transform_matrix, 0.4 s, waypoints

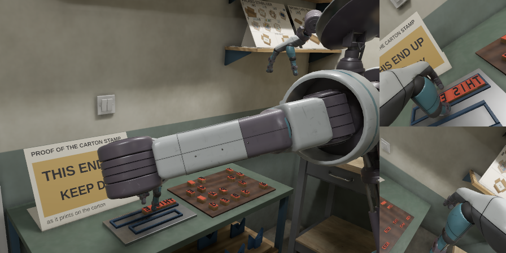R 562 -386 1369, 0 0 -100, 100 0 0, 119, tips 21 -14 152, 30 130 154, 6 130 155. L 633 321 875, 0 0 -100, -100 -4 0, 28, tips 22 -24 153, 23 -90 155, 9 -55 82. Base. Camera -314 978 1500, 72 -65 -26, -66 -75 4
right matrix: -0.001 1.000 0.002 0.562 1.000 0.001 0.001 -0.386 0.001 0.002 -1.000 1.369; gripper: 0.119; thumb: 0.021 -0.014 0.152; index: 0.030 0.130 0.154; middle: 0.006 0.130 0.155
left matrix: 0.039 -0.999 0.000 0.633 -0.999 -0.039 0.003 0.321 -0.003 -0.001 -1.000 0.875; gripper: 0.028; thumb: 0.022 -0.024 0.153; index: 0.023 -0.090 0.155; middle: 0.009 -0.055 0.082
base: 0.000 0.000 0.000

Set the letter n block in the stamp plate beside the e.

right matrix: -0.001 1.000 0.002 0.561 1.000 0.001 0.001 -0.387 0.001 0.002 -1.000 1.368
left matrix: 0.002 -1.000 0.002 0.615 -1.000 -0.002 0.003 0.170 -0.003 -0.002 -1.000 0.923; gripper: 0.030; thumb: 0.022 -0.023 0.153; index: 0.022 -0.093 0.155; middle: 0.008 -0.055 0.092
